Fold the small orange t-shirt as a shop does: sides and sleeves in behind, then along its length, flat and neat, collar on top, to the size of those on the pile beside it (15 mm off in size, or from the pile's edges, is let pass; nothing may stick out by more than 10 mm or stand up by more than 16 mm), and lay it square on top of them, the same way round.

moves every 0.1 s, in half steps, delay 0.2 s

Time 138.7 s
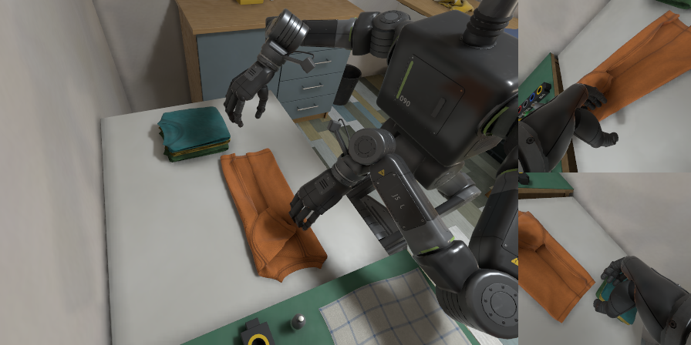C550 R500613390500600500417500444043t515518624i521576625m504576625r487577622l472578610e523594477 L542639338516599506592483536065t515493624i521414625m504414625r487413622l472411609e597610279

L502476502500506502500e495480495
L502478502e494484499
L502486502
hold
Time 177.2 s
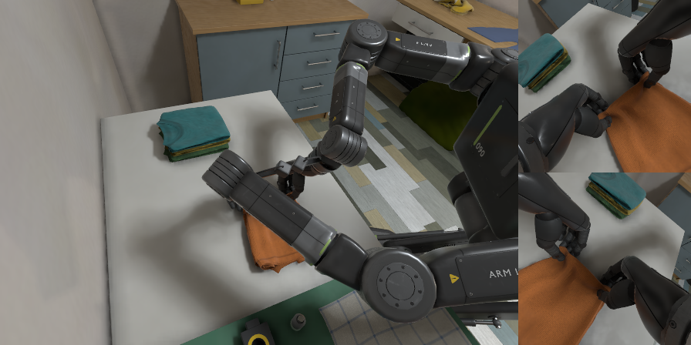C550 R529645350497595469442523578005t516538624i521558625m504558625r488554621l472556609e569573417 L504645340523595479511476404004t516460622i521441624m504441624r488444621l473442609e555598281

R503470495504500501500r500499500 L505470495504500501500t500496499i500504499e497486484
R503468495504500501500 L505466497504500501500
R505466495504500501500 L505466493504500501500
R507464493505500503500 L505462495504500501500r500501500
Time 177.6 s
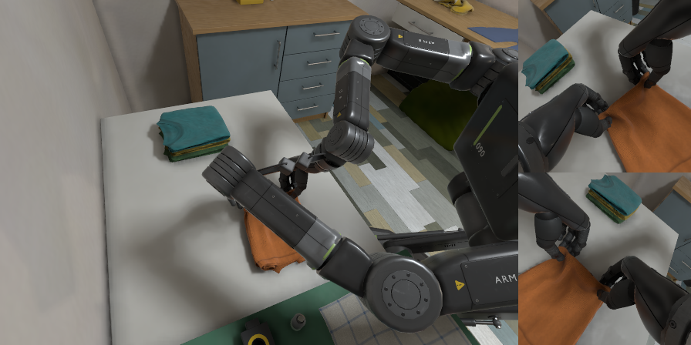C550 R530640349496596471442521579005t516538624i521558625m504558625r488553621l472555609e569571416 L504640339522596482511479403006t516462623i521441625m504441625r488445621l473443609e555597279

R507464493505498503500e501472485 L505464493505498503500l500501500
R506462491507498503500e501472484 L506462491507498503500t500494498m500502499
R504460491507498503500e500474482 L508462488507498503500
R506462491507500503500 L508462488507500503500
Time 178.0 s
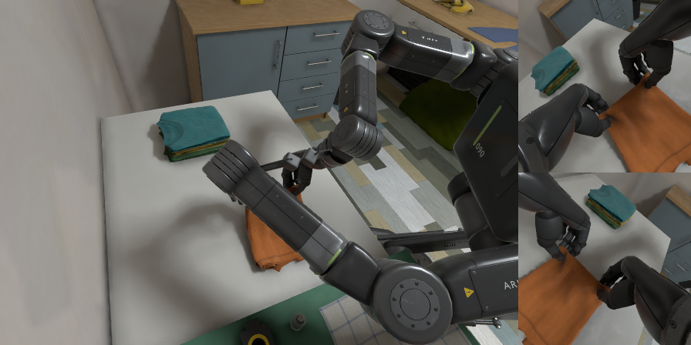C550 R530633348495597475441518579005t516538624i521558625m504558625r488553621l472555609e569566414 L504633338521597485512482402006t516462623i521441625m504441625r488446621l473444609e555595275

R506458491507498503500 L506458489507498503500
R506458491509498502500 L508456488509498502500
R506458491509498504500 L508456488509498502500
R507458493507498505500 L508458490507498505500
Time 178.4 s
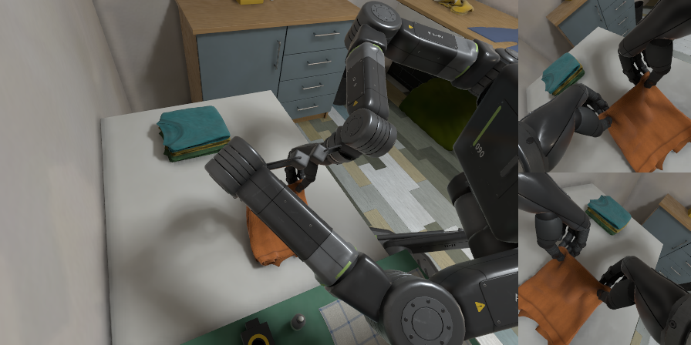C550 R531626346493598479440513579005t516538624i521558625m504558625r488553621l472555609e569561410 L505626335519598490513487402005t515461623i521441625m504441625r488446621l473444609e555593270

R505458495507498503500 L505458493507496505500
R504456497507496503500 L505458495507496503500
R502458498507496503500 L505458495506498501500
R502458500505496503500 L505458495505498503500
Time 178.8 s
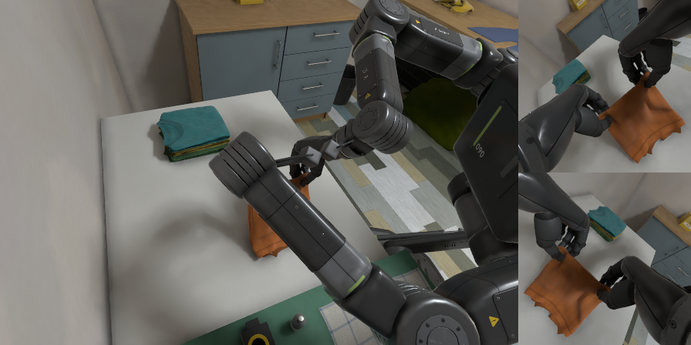C550 R532618344491598484439507579005t516538623i521558625m504558625r488553621l472555609e570557407 L506618333517598495515493401005t515461623i521441625m504441625r488446621l473444609e556592266

R502458500505496503500e508470490 L504458497505496503500
R502458500505496503500 L504456497505496503500
R502458500505496503500 L503458495506496501500
R502460500504496501500 L503460495504496501500
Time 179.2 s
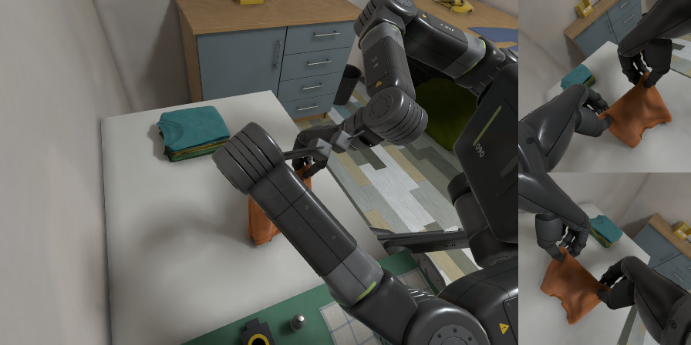C550 R531610344490599488437503577005t516538623i521558625m504558625r488553621l472555609e571552406 L507610332515599500517497402005t515461623i521441625m504441625r488446621l473444609e556590264

R500462500504496501500 L502464498505496503500
R500464502505496503500t500506498 L502462498505496503500
R500464502e510476498 L504464497505496503500
R502466500503496504500e511472496 L504466497502496502500
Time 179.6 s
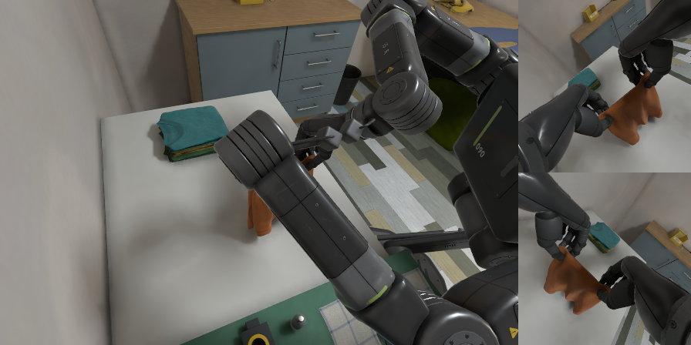C550 R531602343489599491435500576005t516538623i521558625m504558625r488553621l472555609e573547404 L507602331514599504520501402005t515461623i521441625m504441625r488446621l473444609e556587262

R500468500502496502500e512470491 L504468499502496502500
R500472502504496501500e513472493 L502470498502496502500
R498472502502496502500e509480496 L502472498502496502500
R500472502502496502500e508484500 L500472498502496502500
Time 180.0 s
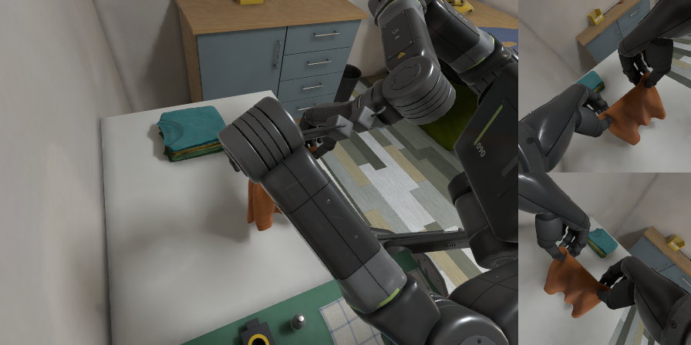C550 R531596343488599493433497574005t516538623i521558625m504558625r488553621l472555609e575542404 L507596330512599507523504403005t515461623i521441625m504441625r488446621l473444609e557585261

R500476502e506488499 L502476500
R501480504502498502500 L502480500502498502500
R500484502 L502484502
hold
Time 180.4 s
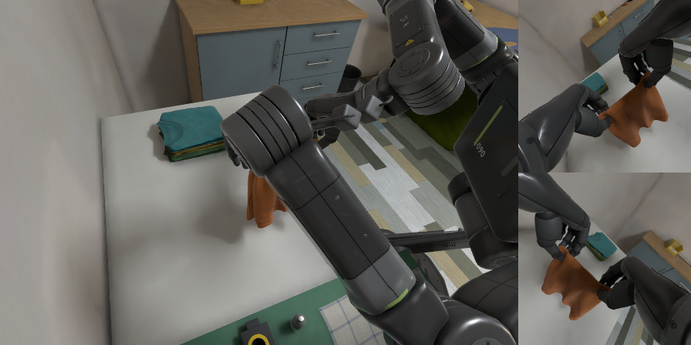C550 R530591343487599495431495572005t516538623i521558625m504558625r488553621l472555609e577538403 L506591330511599508525505403005t515461623i521441625m504441625r488446621l473444609e557583261

hold
hold
hold
hold
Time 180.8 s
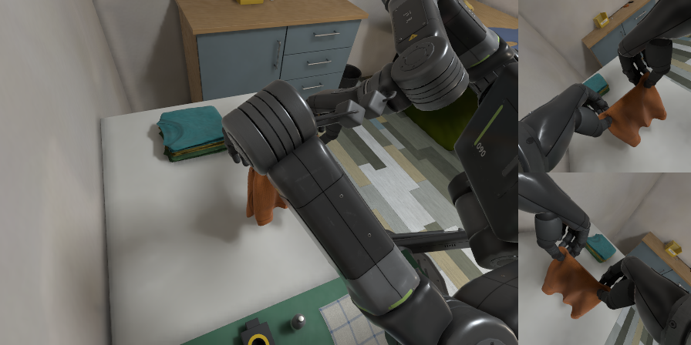C550 R530589343487599496431494572005t516538623i521558625m504558625r488553621l472555609e577537403 L506590330511599509526506404005t515461623i521441625m504441625r488446621l473444609e557582261

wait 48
R497498507500496500500 L499496504500496500500
R493496514500494502500 L493494507500494502500
R488496519502492502500 L490494510502492502500
R486496519502490502500 L490496510502490502500
R482496520502490502500 L489496508502490502500
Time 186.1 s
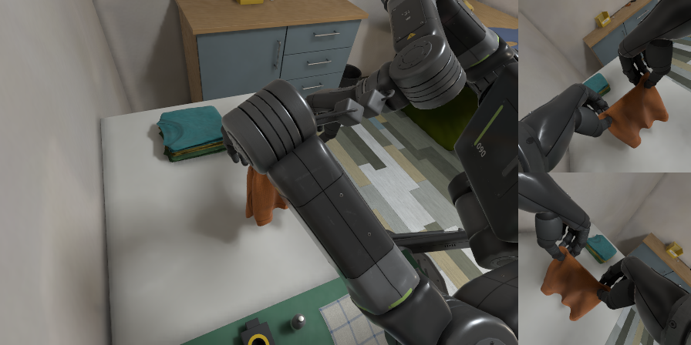C550 R529589344487599495429494570005t516538623i521558625m504558625r488553621l472555609e577537404 L505589330510599510528507404005t515461623i521441625m504441625r488446621l473444609e557582261

R482494520503490504500 L488496511503490504500
R480494522503488504500 L486494511503488504500
R478494523503488504500 L484494513503486504500
R476496523503488504500 L484494513503486504500
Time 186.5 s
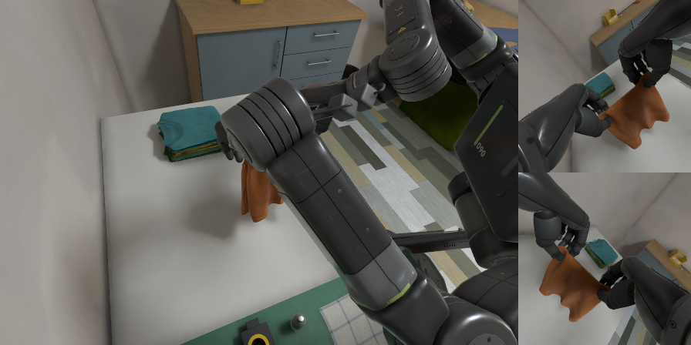C550 R525589348486599496425492565005t516538623i521558625m504558625r488553621l472555609e577537408 L503589332509599512534509406005t515461623i521441625m504441625r488446621l473444609e556582262

R475494526505486503500 L484494513505486503500
R475494526505484503500 L482494514505486503500
R473494528503484505500 L482494514505486503500e496496503
R473496526503486505500e505504525 L481494516503486505500e498494502
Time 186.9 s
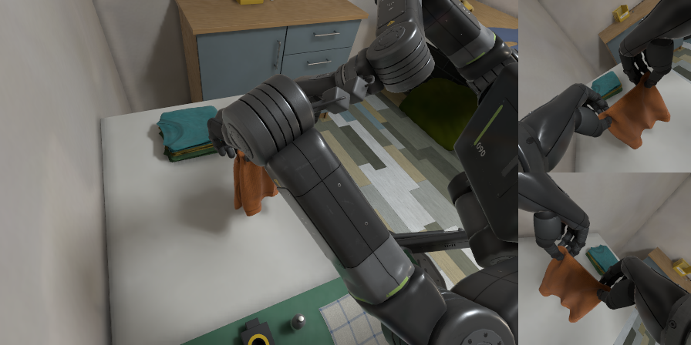C550 R520588352484599498419489558005t516538623i521558625m504558625r488553621l472555609e578538413 L499588334505599515542511410005t515461623i521441625m504441625r488446621l473444609e556582262

R469496529503486505500 L480494514503484505500
R469492527505484505500 L481494516505484505500
R467496529505482505500 L480496514505482505500
R467496527503482505500 L479496517503482505500
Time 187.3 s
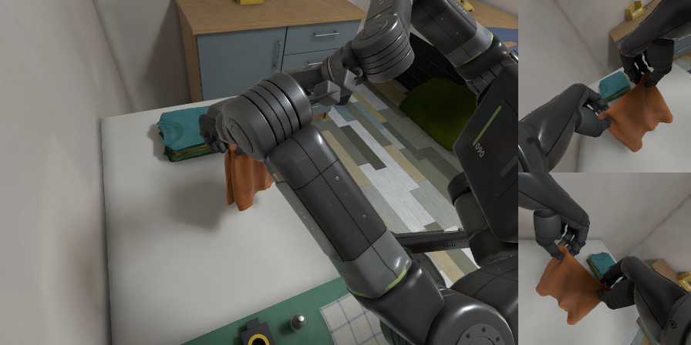C550 R514588357481598498414485549005t516538623i521558625m504558625r488553621l472555609e579539418 L495588337501598518551515415005t515461623i521441625m504441625r488446621l473444609e556581263

R465496528503484505500 L479496517503482505500
R465496528503484505500 L479496517504484507500
R465494528503482505500 L479496515504482507500
R465494528504482507500t499507498i500495498m500497499e505510525 L479494515504482507500
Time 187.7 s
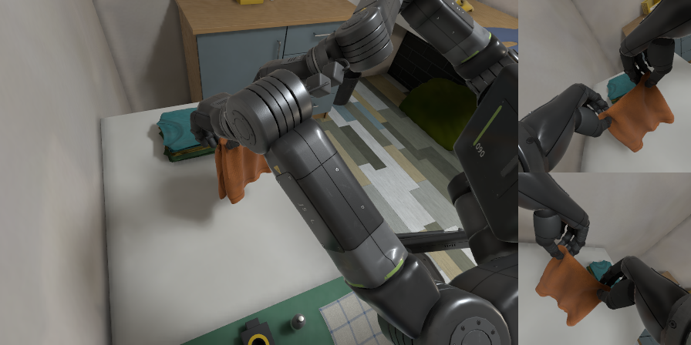C550 R507587363479598499410481538005t516539623i521558625m504558625r488553621l472555609e579541423 L490587340496598521560519422005t515461623i521441625m504441625r488446621l473444609e555581264

R464494526504482507500e502512520 L479494517503482505500
R464496526504482507500t500509497i500494498e502512518 L479496515503482505500
R464496526501484506500t500511496i499493498m500496499 L479496515504482507500
R462496524501484506500t500509497i499494498m500497499 L479496515504482507500
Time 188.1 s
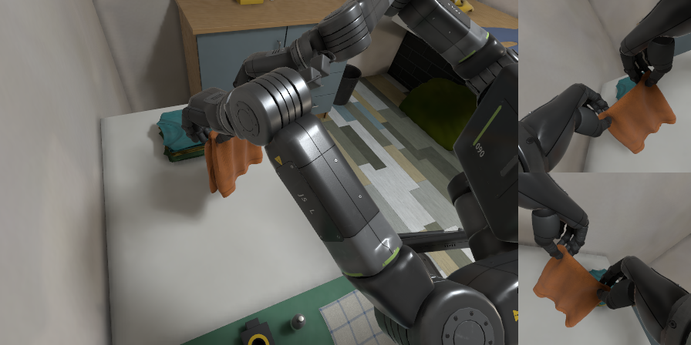C550 R499587368475597499406476526004t517539623i521558625m504557625r488553621l472555609e580543428 L485587344489597522568524431005t515461623i521441625m504441625r488446621l473444609e555581266

R464496524502484508500t500511496i500492497m500496498 L479494517504484507500
R464496524504484507500t500513495i500491497 L480496514501484506500
R466496521504484507500t500515494i500490497m501495498 L480496514502484508500
R465496519502484508500t499509497i499493498m501497499 L480494514502484508500
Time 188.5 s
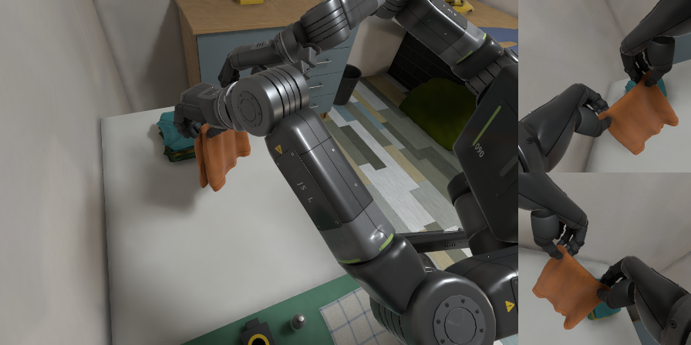C550 R491586373471596497405472515004t517539623i521558625m504557625r488553621l472555609e580546432 L480586347482596523575528440005t515461623i521441625m504441625r488446621l473444609e554581269

R467496519501484506500t499511496 L482496514504484507500
R467496519501486506500t499513495i499491497m500496498r500499500l500499500e499510504 L482496514503486505500
R469494517501486506500t499511496i500492497 L484498513501486506500
R472496514502486508500t499513495i500491497 L484496511501486506500
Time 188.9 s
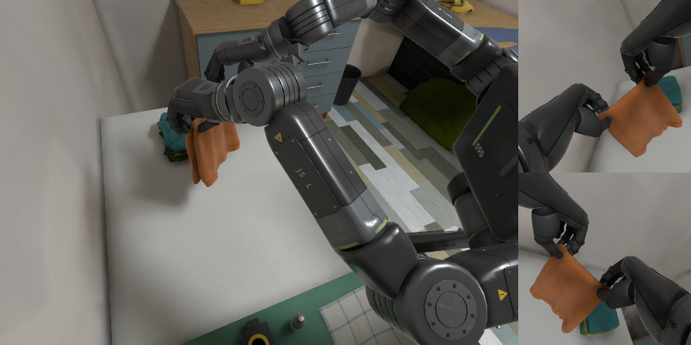C550 R484586377468595496405468504004t517539623i521558626m504557625r488553621l472555609e580550434 L475586349476594522579533449005t514461623i521441625m504441625r488446621l473444609e553581272

R472498514501486506500t499507498i500494498m500497499 L486496509501486506500
R474498514501488506500t499506498i500495498m500498499 L486496509501488506500
R476496513499490506500 L486496511501490506500
R478498511499490506500 L488498509501490506500
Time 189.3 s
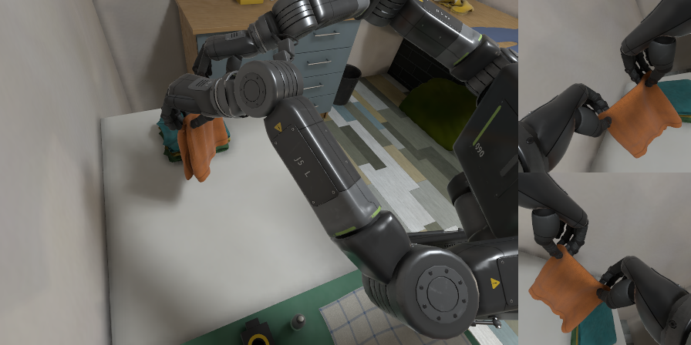C550 R477586380465593494407464494004t517539623i521558625m504557625r488552621l472554609e579552434 L471586352470593521583536457005t514461623i521441625m504441625r488446621l473444609e553581276

R480498510501490504500 L489498508499490504500
R481498508501492504500m500497499 L491498508499490504500
R485496507501494504500 L491496506501492504500
R491498506
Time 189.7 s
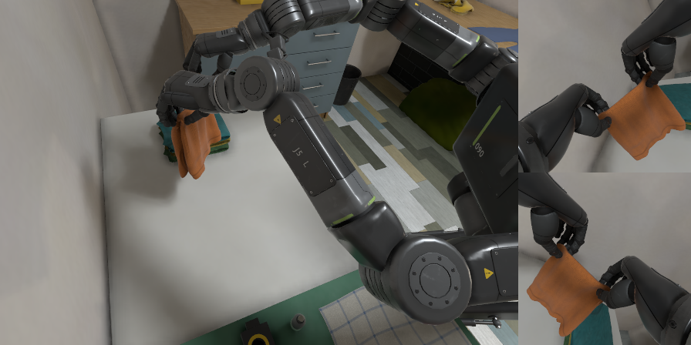C550 R472586382462592491409461487004t517539624i521558625m504557625r488552621l472554609e578555434 L468586354466592519584539463005t514461623i521441625m504441625r488446621l473444609e552581279

R498496502500498502500
hold
hold
hold
